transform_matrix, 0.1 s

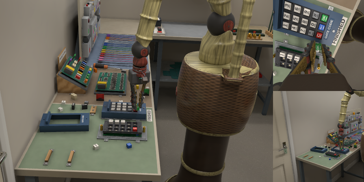R 391 179 93, 1 -1 -100, -90 -43 0, 17. Base. Camera 284 1449 797, 8 -89 -44, -99 -11 5
matrix: 0.435 -0.900 0.006 0.391 -0.900 -0.435 -0.009 0.179 0.010 -0.001 -1.000 0.093; gripper: 0.017
base: 0.000 0.000 0.000

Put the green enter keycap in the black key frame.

matrix: 0.221 -0.975 0.005 0.391 -0.975 -0.221 0.008 0.235 -0.006 -0.007 -1.000 0.093; gripper: 0.008
